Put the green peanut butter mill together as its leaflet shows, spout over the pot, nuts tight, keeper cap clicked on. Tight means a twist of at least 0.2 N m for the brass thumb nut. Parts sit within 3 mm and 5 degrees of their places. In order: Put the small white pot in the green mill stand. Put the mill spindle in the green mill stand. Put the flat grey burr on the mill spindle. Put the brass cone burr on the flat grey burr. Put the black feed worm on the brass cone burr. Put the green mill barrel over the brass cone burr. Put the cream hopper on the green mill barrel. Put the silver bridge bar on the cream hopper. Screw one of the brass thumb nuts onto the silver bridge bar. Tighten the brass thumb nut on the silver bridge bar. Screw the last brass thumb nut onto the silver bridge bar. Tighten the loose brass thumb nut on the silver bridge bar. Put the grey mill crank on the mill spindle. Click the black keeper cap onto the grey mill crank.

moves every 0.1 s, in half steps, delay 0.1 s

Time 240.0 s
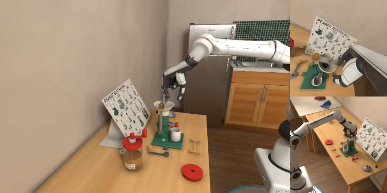C520 R534581471501600500420500560024t521533676i522595677m509562605r486557594l470555584e665534442

R482498522i498509501
R489498526i498509501
R496498528i498509501
R504498531i498507501
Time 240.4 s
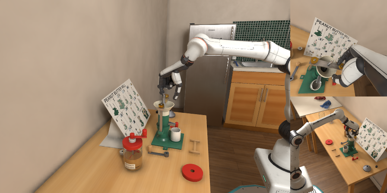C520 R530581473501600500419501559026t521533676i522599678m509562605r486557594l470555584e660535444

R510498529i498502500
R516498520i499499500
R521498514i500497499
R524498508i501495499
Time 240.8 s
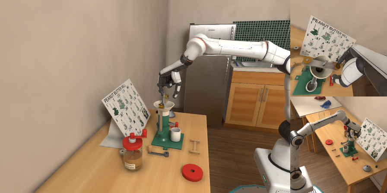C520 R531581479501600500420500560030t521532676i520606679m509562605r486557594l470555584e660535445

R525496504i501494499
R526498495i501493499
R526498487i501492499
R522498480i501490499
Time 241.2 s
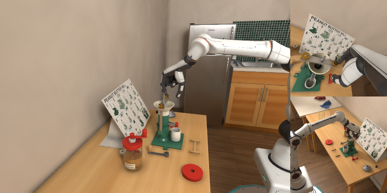C520 R535581480500600500420500560030t521532676i521606678m509562605r486557594l470555584e665534444

R518498475i501490499
R510498472i501492500
R501498472i501495500
R494500473
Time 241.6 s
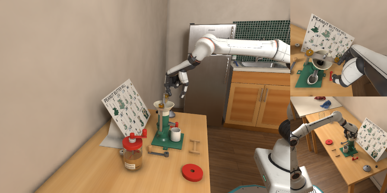C520 R539581477500600501420500560026t521532676i520599678m509562605r486557594l470555584e669533443

R488500478i500501500
R485498487i500504500
R481498491
R479500501i499504500
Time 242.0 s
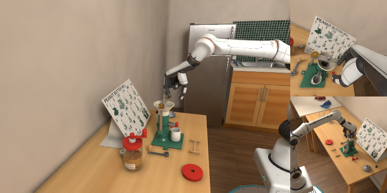C520 R536581472500600500420500560025t521532676i522597678m509562605r486557594l470555584e667533442

R479500506i499506501
R480498513
R482498522i498509501
R488498528i498509501
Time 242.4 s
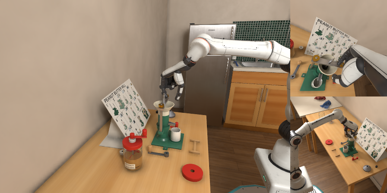C520 R532581472501600500420501559025t521533676i523596677m509562605r486557594l470555584e662535443

R495498529i498509501
R504498531i498507501
R512498527i498502500
R516498520i499499500
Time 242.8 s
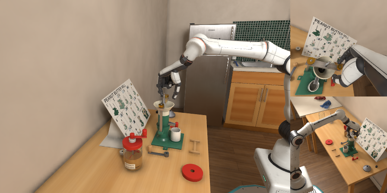C520 R529581477501600500419501559030t521533676i521606679m509562605r486557594l470555584e659535444

R521498514i499497500
R524498508i501495499
R525496504i501493499
R526498495i501493499
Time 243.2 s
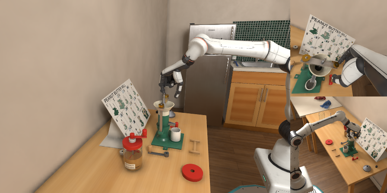C520 R533581480500600500420500560030t521532676i520606679m509562605r486557594l470555584e663534444

R526498487i501492499
R522498480i501491499
R515498475i502490499
R508498473
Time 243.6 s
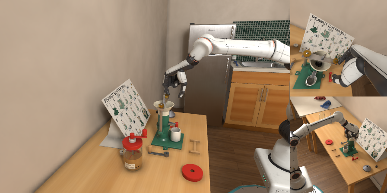C520 R538581479500600500420500560028t521532676i521602678m509562605r486557594l470555584e668533443

R501500472i501495500
R493498471
R488498478i500501500
R485500487i500503500
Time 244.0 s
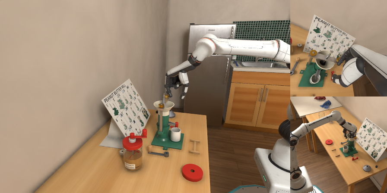C520 R538581473500600500420500560025t521532676i522596678m509562605r486557594l470555584e669533442

R482500492i500504500
R479498501i499504500
R479498506i499505501
R480498513i498507501
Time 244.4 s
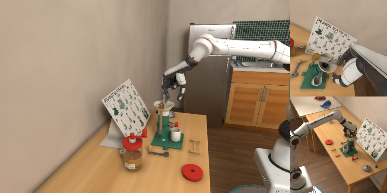C520 R534581471501600500420500560024t521533676i522595677m509562605r486557594l470555584e665534442

R482498522i498508502
R489498526i498508501
R495498529i498509501
R503498533i497508501
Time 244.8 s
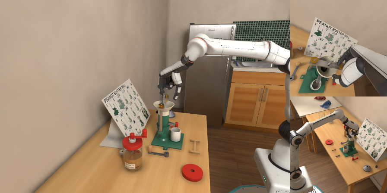C520 R530581473501600500419501559026t521533676i523598678m509562605r486557594l470555584e660535444

R512498530
R518498522i499499500
R521498514i500497499
R524498508i501495499
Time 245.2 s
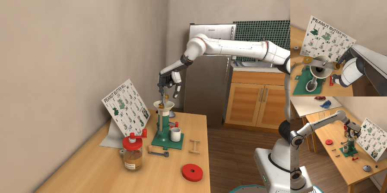C520 R531581479501600500420500560030t521533676i520607679m509562605r486557594l470555584e661535445

R525496504i501493499
R526498495i501492499
R525498488i501491499
Ri501490499
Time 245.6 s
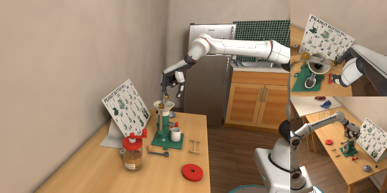C520 R536581480500600500420500560030t521532676i520606678m509562605r486557594l470555584e665534444

R507498493i502490499
Ri502492499
hold
hold
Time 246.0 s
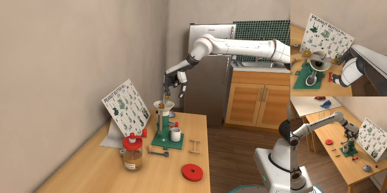C520 R538581479500600501420500560026t521532676i521599678m509562605r486557594l470555584e668533443

R505500487i501497500
R509500478i501498500
R507498472i501499500
R501498472i501500500
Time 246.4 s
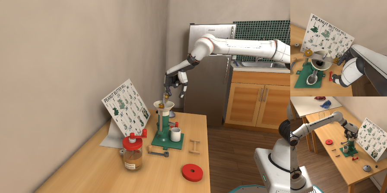C520 R539581478500600501420500560025t521532676i522597678m509562605r486557594l470555584e669533443

R494498473i500502500
R490498480i499503500
R485500487i499503500
R482500492
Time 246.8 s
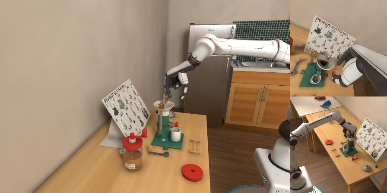C520 R538581472500600500420500560026t521533676i522598677m509562605r486557594l470555584e668533442

R477498499i499504501
R477498508
R478498515i499507501
R482498522i498508501
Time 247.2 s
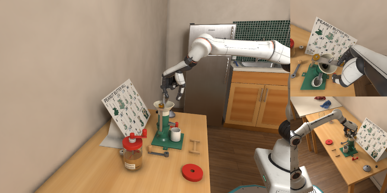C520 R533581471501600500420501560024t521533676i522595677m509562605r486557594l470555584e663534443

R489498526i498509501
R495498529i497510502
R503500533i497509501
R512500530
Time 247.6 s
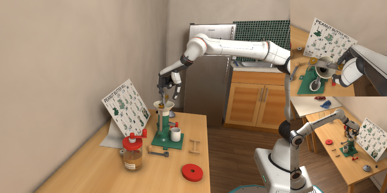C520 R529581475501600500419500559028t521533676i522603679m509562605r486557594l470555584e660535444

R518498522i499500500
R521498514i500498500
R524498508i501495499
R525496504i501493499
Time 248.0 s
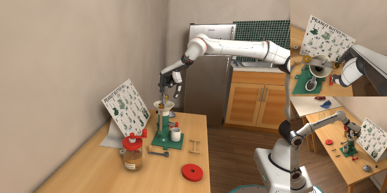C520 R532581480500600500420500560030t521532676i520607679m509562605r486557594l470555584e662535444

R526498495i501492499
R525498488i501492499
R522498480i501491499
R517498474i502490499
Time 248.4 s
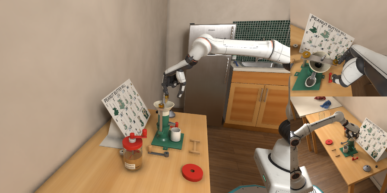C520 R537581480500600500420500560030t521532676i520606678m509562605r486557594l470555584e667534444

R507498472i502491499
R501500472
R494500473
R490498480i500502500
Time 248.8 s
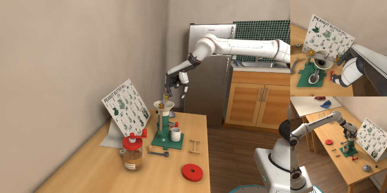C520 R539581475500600500420500560025t521532676i522596677m509562605r486557594l470555584e669533442

R484498488i499504501
R482498492i499504501
R479500498
R477502505i499505500
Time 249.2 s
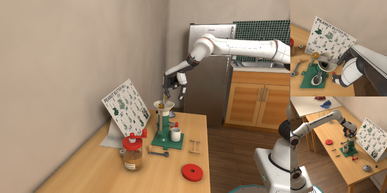C520 R535581471500600500420500560025t521533676i522597678m509562605r486557594l470555584e666534442

R478502515i499507501
R484500521i499508501
R489500526i498509501
R495500529i498511501
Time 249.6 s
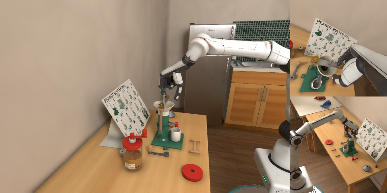C520 R531581472501600500419500559024t521533676i523595677m509562605r486557594l470555584e661535443

R503502533i497511501
R510502532i497507501
R509500530i498501501
R506498527i500497500
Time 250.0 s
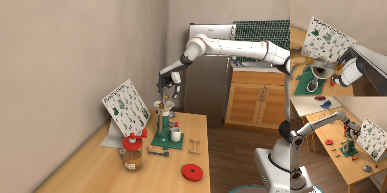C520 R530581478501600500420500559030t521533676i520607678m509562605r486557594l470555584e660535444

Ri501494499
R503498506i501494499
hold
Ri500497500
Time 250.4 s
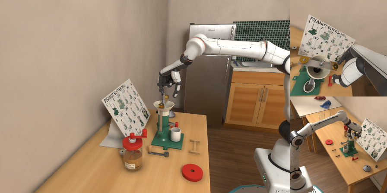C520 R531581482500600500420500560028t521532676i521603678m509562605r486557594l470555584e660535445

Ri500498500
hold
R503498500
R507498499
R511500498
R513500496
R513498496500500503500
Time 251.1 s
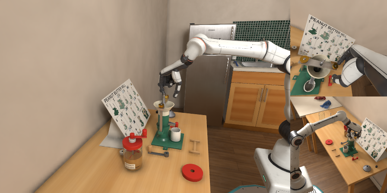C520 R531581481500600500420500560027t521532676i521601678m509562605r486557594l470555584e661535445

R514498498
R516500496
R514498495i500496499
R513498493
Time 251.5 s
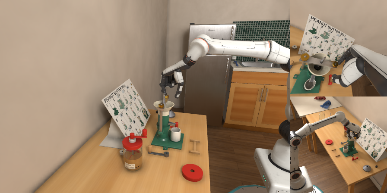C520 R534582481499600500420499560029t521532676i521604678m509562605r486557594l470555584e664534444

R512498492i501493499
R513498491
R512498489i502491499
R512498486i502490499
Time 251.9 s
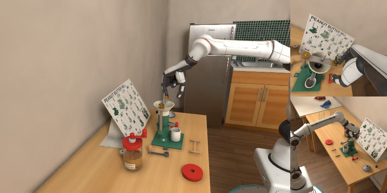C520 R536582480499600501420499560029t521532676i520605678m509562605r486557594l470555584e667534444

R511498485i502490499
R508498485i502490499
R506500486i501496500
R505500485i501496500
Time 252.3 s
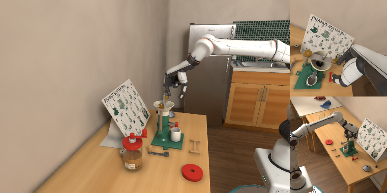C520 R538581478499600501420499560026t521532676i521599678m509562605r486557594l470555584e669533443

R504500483i501497500
R501500483
R499498484i501501500
R498498489i501503500
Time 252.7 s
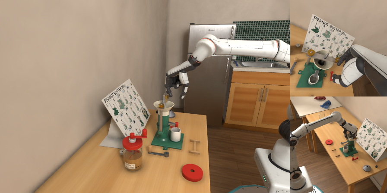C520 R539582475499600500420499560024t522532676i522595678m509562605r486557594l470555584e670533442

R498498491i499504500
R498498491i499504500
R496498490i499504501
R493500493i499504501
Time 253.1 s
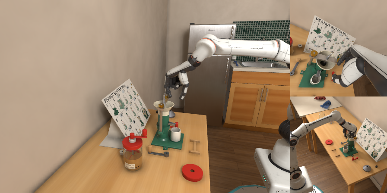C520 R538581473499600500420499560025t522533676i522598677m509562605r486557594l470555584e669533442

R492500494i499504501
R490500495i499505500
R490500495
R489498500i499507501
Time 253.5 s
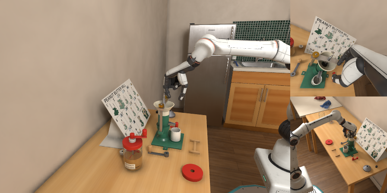C520 R536581471499600500420499560025t522533676i522597678m509562605r486557594l470555584e668533442

R489498502
R488498505i499508501
R490498507i499509501
R490498509i498510501
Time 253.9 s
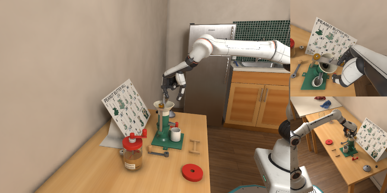C520 R534581471500600500420500560025t522533676i522597678m509562605r486557594l470555584e665534442

R491498511
R492500512
R494500514
R494498514
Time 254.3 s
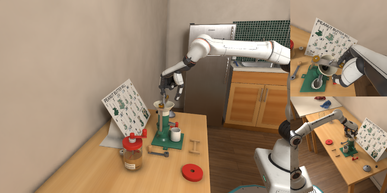C520 R531582471500600500419500559027t522533676i522601678m509562605r486557594l470555584e663534443

R495498515i498505500
R498498515i498502500
R499498514i498500500
R499498514i499498500
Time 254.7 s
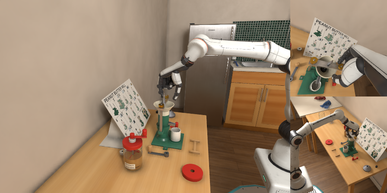C520 R530582474500600500419500559030t522533676i521606678m509562605r486557594l470555584e661535444

R502498514i499497500
R505498514i500496500
R507498513i500495499
R505498512i501494499
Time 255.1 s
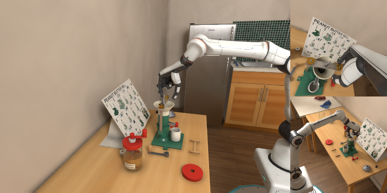C520 R529582477499600500420499560030t521532676i520606679m509562605r486557594l470555584e660535444

R507498510i501494499
R511496509i500494499
R512496508i500494499
R512498508i500493499
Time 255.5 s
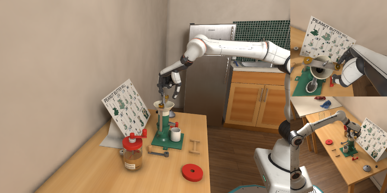C520 R530582479499600500420499559029t521532676i521604678m509562605r486557594l470555584e661535444

R515500505i500492499
R515498502
R516498499i501491499
R516500499i501490499
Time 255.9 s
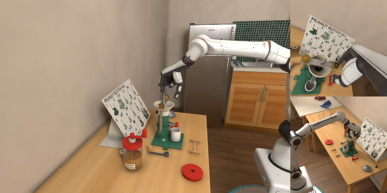C520 R532581480499600500420499560029t521532676i520604678m509562605r486557594l470555584e663534444

R516500496
R514500492i502489499
R513500491
R513500491i502488498
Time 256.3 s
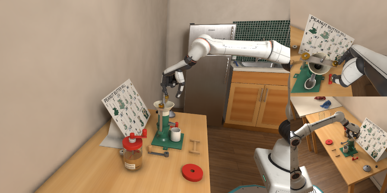C520 R535581481499600501420499560029t521532676i520604678m509562605r486557594l470555584e666534444

R513500488i502488498
R511500485i502488498
R509500483
R509502483i502492499
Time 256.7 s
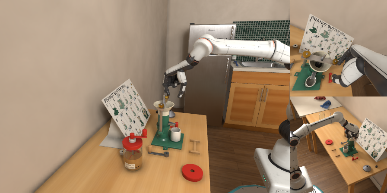C520 R537581480499600501420499560026t521532676i521599678m509562605r486557594l470555584e668533443

R506502483i502496499
R505500485i501500500
R503498486i500503501
R503498489i499506501
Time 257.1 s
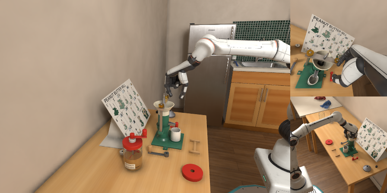C520 R538582476499600500420499560023t522533676i523592676m509562605r486557594l470555584e670533443

R502498490i499507501
R499498490i499507501
R496498490i499507501
R496500490i498506501
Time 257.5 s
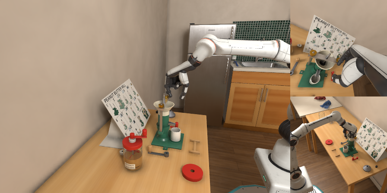C520 R538581474499600500420499560025t522533676i522597678m509562605r486557594l470555584e670533442

R495500491i498506501
R492500494i499506500
R490500495i499506500
R490498495
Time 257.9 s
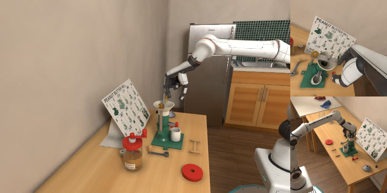C520 R537581472499600500420499560026t522533676i521598678m509562605r486557594l470555584e669533442

R490498498i499508501
R489498500i499509501
R489500502
R488502505i499510501
